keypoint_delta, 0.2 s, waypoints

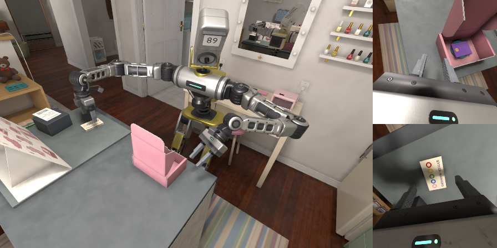R -473 590 814, 0 100 0, 76 1 -65, 97. L 80 553 507, -63 69 -36, -49 0 87, 40. Base. Camera 670, 4 60 80, 100 -7 0

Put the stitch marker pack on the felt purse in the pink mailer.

R502534504512501488489499508 L500500500 B500500500
